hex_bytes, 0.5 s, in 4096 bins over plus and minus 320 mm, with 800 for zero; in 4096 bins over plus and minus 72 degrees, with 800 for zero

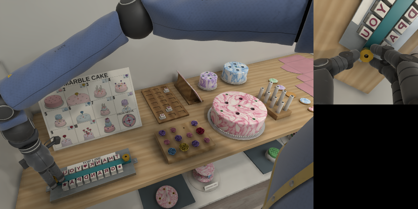R -410 655 384, 0 100 0, 78 0 -63, 19, tips 0 -23 176, 15 18 178, -15 18 178. Camera 1563, -2 64 77, 100 3 0

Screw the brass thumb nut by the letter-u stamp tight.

8017FF7FB7FD7FEE10F94800800800800800800800800800
